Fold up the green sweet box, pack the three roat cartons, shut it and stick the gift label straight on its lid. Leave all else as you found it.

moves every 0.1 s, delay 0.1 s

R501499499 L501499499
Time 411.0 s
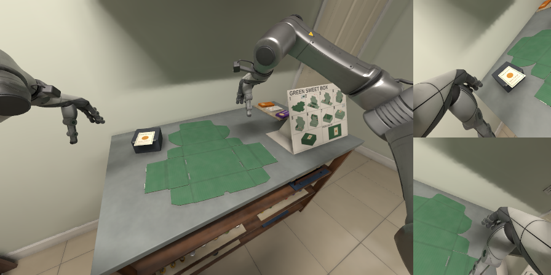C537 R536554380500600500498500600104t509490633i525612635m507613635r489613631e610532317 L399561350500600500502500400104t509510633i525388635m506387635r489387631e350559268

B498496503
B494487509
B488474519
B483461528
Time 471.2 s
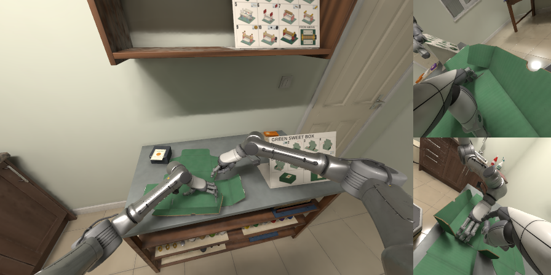C537 R527639365498600504400498501000t527584603i531619631m506543570r489541563e618579306 L487675356500600500400500498104t506533620i525359613m506363616r488357608e413627287

R550511500507499503500 L473509502500499499500t500505497m500495497
R550512501507499503500 L489519500t499507495i500499499m500494497
R550514502506499503500 L502516500m500496498
R550516502505499502500 L505511500t500501500
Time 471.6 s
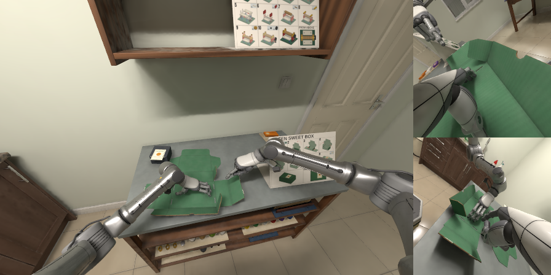C536 R548644366493599514400493499000t527584603i531619631m506543570r489541563e629580296 L481677358499600501400499497104t506540614i525358612m507357611r488357608e410628286

R548518503505499501500 L508510500
R547519503504499501500 L511510499
R548520503504499502500e510503483 L513510499
R547521502504500502500 L514510498m499502503
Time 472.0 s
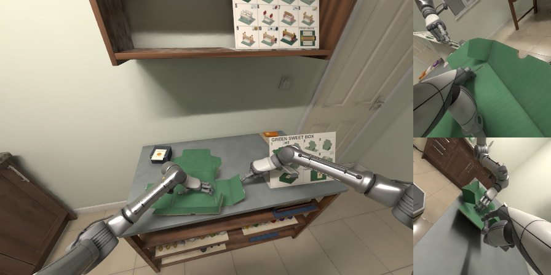C536 R568652368490597520401490497000t527584603i531619631m506543570r489541563e636581287 L484678359499600501400499496104t506540614i525358611m507356610r488357608e413628287

R537529502503500502500 L514510498
R524538500502500502500 L513510497t500500501m499503504
R511538501501500502500 L507513497i500500501
R503532500501500502500 L502515497t500499501
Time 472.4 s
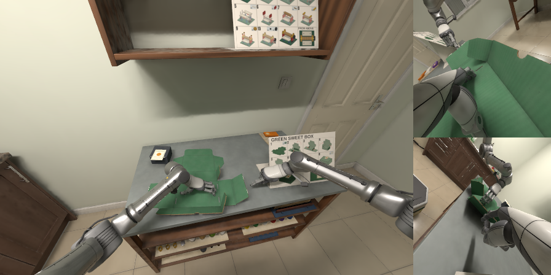C536 R579667368486596523401486496000t527584603i531619631m506543570r489541563e634589283 L487678359499600502400499496104t506540614i525357612m507356611r488357608e415628288

R499519500
R499507500500500500500 L501516497m499504505
hold
Li501501500m499505505
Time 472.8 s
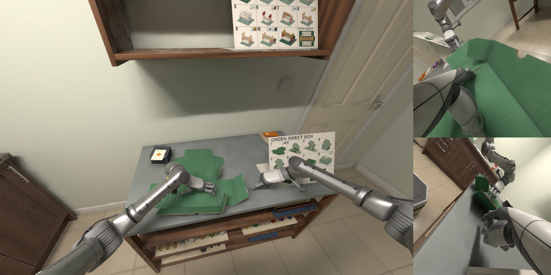C536 R579671369485596524401485496000t527584603i531619631m506543570r489541563e632592284 L487678359499600502400500496104t506540614i525357612m507355611r488357608e415628289

hold
Lm499506505
R500500501 Lm499506506
R500500502 Lt500498502
hold
Lm499507506
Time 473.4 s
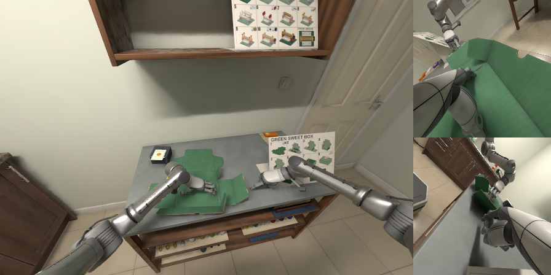C536 R579671369485596524401486496000t527584603i531619631m506543570r489541563e632592284 L487678359500600502400500496104t506540614i525358612m507356611r488357608e415628289

Li500501501
Lm499508507
R492504500500500502500
R479511499500500507500e491513503
R470516499499501513500 Li500500501
R468516499498500517500 Lm498509507
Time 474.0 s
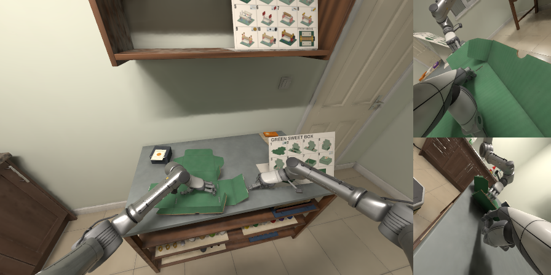C536 R570675369473594523404473497000t527584603i531619631m506543570r489541563e629597285 L488678359500600502400500496104t506540614i525357612m507356611r488357608e415628289

R470512500498500516500 Lt500497503
R474506500498499512500
R480498500498499507500
R486490500497499503500 Li500501500m498510507
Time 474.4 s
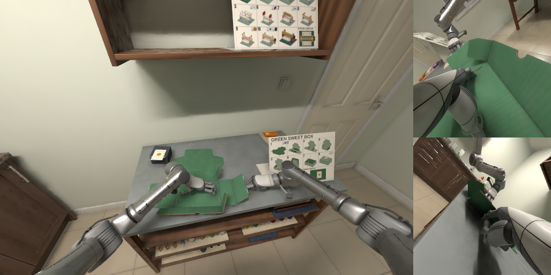C536 R560676368459589520409459497000t527584603i531619631m506543570r489541563e622606286 L488678359500600502400500496104t506540614i525357612m507356611r488357608e415628289

R491486501496499500500
R493484501496498500500 L501516497
R492483501496498499500e503487510
R489482501495498497500 Lt500496503m499511507
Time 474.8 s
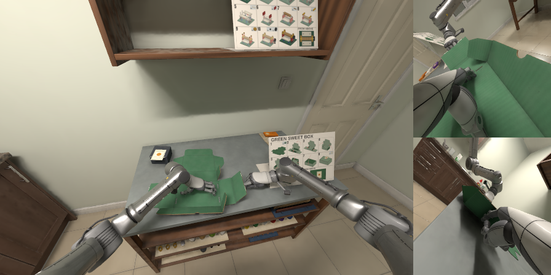C536 R557669368460590514408460497000t527584602i531618631m506543570r489541563e623602289 L488678359500600502400500496104t506540614i525358612m506356611r488357608e415628289

R487481502495498495500 Lm499511508
R486481501494498493500
R489485501495498494500i500502499
R493493501i500503499 Lt500496504m499512508
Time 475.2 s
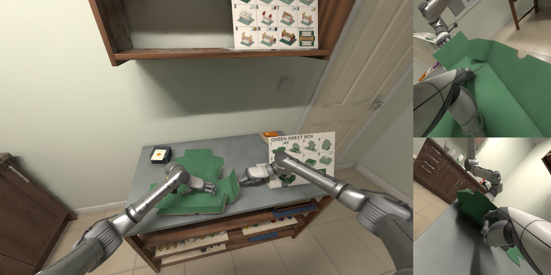C536 R552663368467594506406467497000t527584602i531616632m506543570r489541563e624595294 L488678359500600502400500496104t506540614i525358612m507356612r488357608e415628289

Li501500500
Ri500504499
hold
R495496500499500498500i500504499 Lt500495504m499513508
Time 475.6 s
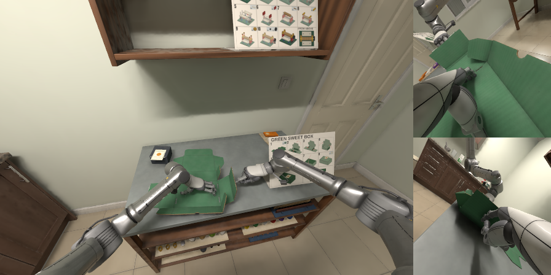C536 R552663368467594506406467497000t527584603i531618632m506543570r489541563e623595294 L487678359500600502400500496104t506540614i525358612m507356612r488357608e415628289

R487488500497499496500
R480483501496499493500
R477482501496499491500i501504498
R475484500496499490500i501503498
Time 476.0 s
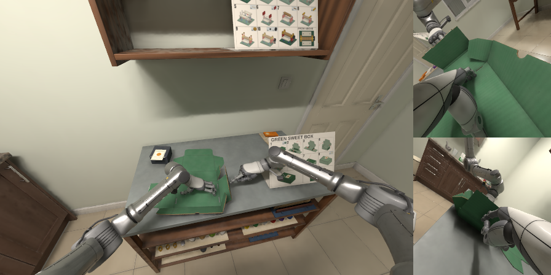C536 R546657368475597501403475497000t527584603i531619631m506543570r489541563e622590299 L488678359500600502400500496104t506540614i525358612m507356612r488357608e415628289

R474487500498499491500i501504498e492484517 Lm498514508
R484485500500500493500i501502499e497483513 Lt500495505i499500500
R503478500500500493500
R518470501500500494500 Lt500494505
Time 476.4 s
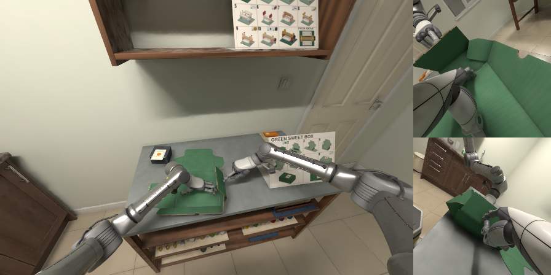C536 R542648368488599500401488497000t527584602i531621630m506543570r489541563e622582304 L488678359500600502400500496104t506540614i525358612m506356612r488357608e415628289

R522465501
R510462501500500499500i501500500 Lm499515508
R490460500500501499500i500499500
R469467499499502496500i499498501 Lm499515509
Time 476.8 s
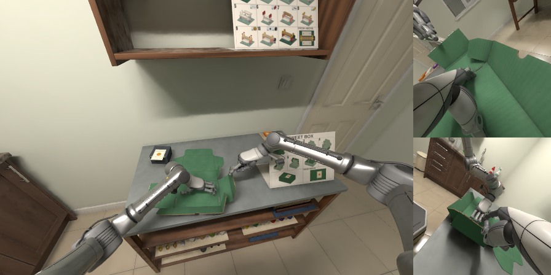C536 R545635368490599500401490498000t527584602i532620630m506543570r489541563e625574303 L487678359500600502400500496104t506540614i524358612m506356612r488357608e414628289

R453481498499504494500e482488521 Li501500500
R446497497500504494500e474496525
R446509497500504495500e470505524
R453517497500502497500e471511520 Lt501493506m499516509
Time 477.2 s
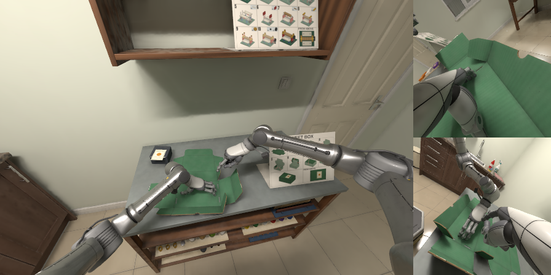C536 R525631367498600500400498503000t527584602i531619631m506543570r489541563e617571312 L488678359500600502400500496104t506540614i525358612m506356612r488357608e415628289

R464520498e475515514
R477517499
R490510500
Lm499517509
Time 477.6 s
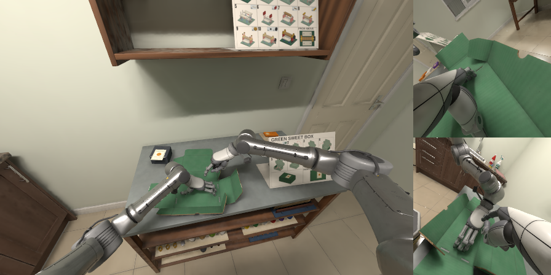C536 R515638366500600500400500503000t527584602i531619631m506543570r489541563e609576316 L488678359500600502400500496104t506540614i525358612m506356612r488357608e415628288

hold
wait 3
R501501500 Lt501492506m499518509
Lt501492507
hold
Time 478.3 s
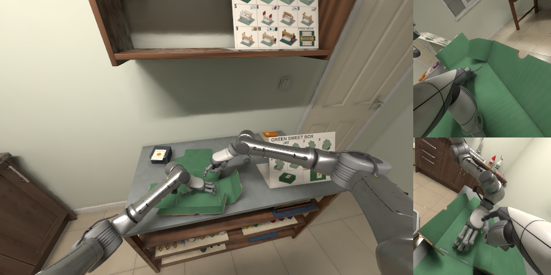C536 R515638366499600500400499503000t527584602i531619631m506543570r489541563e609576316 L488678359500600502400500496104t506540614i525358612m506356612r488357608e415628289

hold
L500502497
L500486497
L500466498m500515507
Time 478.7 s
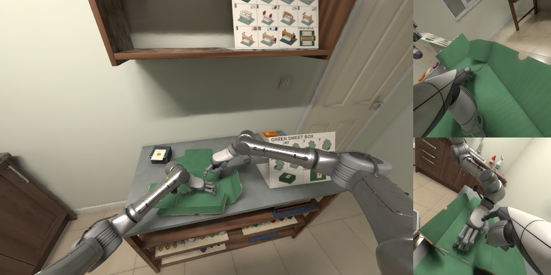C537 R515638365499600500400499503000t527584602i531619631m506543570r489541563e609576314 L488674357500600500400500497104t506534620i525358612m505372620r488357608e414627287

L497451496500500500500t500498501m501501501
L484451489503498501500t500505496m501488494
L471461482506496502500t499506495m501485493
L459472478508493503500t500505496m500489494e466503472
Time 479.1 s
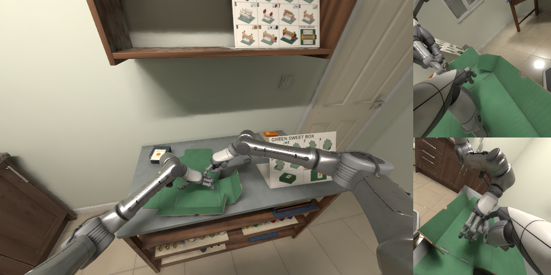C537 R514637364498600500400498502000t527584602i537624628m506543570r489541563e610576314 L479657353498600506400498492104t506537616i525358612m506360614r487358610e405625286

Ri496496502 L455477475510493502500m500494496e464505463
R501504501500502498500i495495502 L454481472512493501500m500498498r503498497e462506455
Ri498497501 L453487470513493501500t500501499r501499499e463505448
Ri499499500 L456497466514494497500
